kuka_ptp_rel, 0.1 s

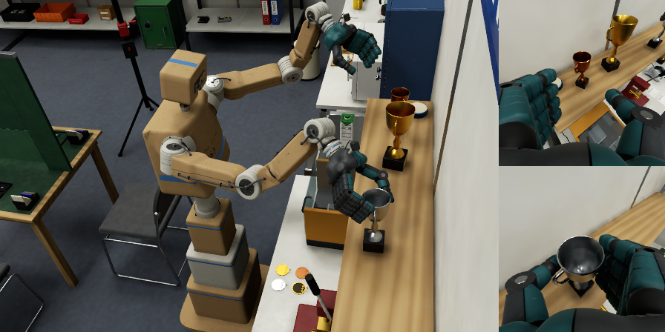R joints 84 33 56 -13 -89 119, 795 -481 773, 65 -61 -45, -68 -73 0, 64, tips 0 -49 180, 43 41 184, 14 41 184, -14 41 184, -43 41 184. L joints 79 44 80 -115 97 -92, 693 211 813, 70 -51 -50, -59 -81 0, 88, tips 0 58 180, 43 -56 184, 14 -56 184, -14 -56 184, -43 -56 184. Torso joints 732. Camera 821 -1448 1794, -27 70 -66, 96 26 -12

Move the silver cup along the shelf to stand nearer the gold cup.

R: PTP_REL {A1 0.34, A2 -1.00, A3 0.53, A4 0.36, A5 -0.48, A6 -0.16}
R: GRIP(48.7)
L: GRIP(89.0)
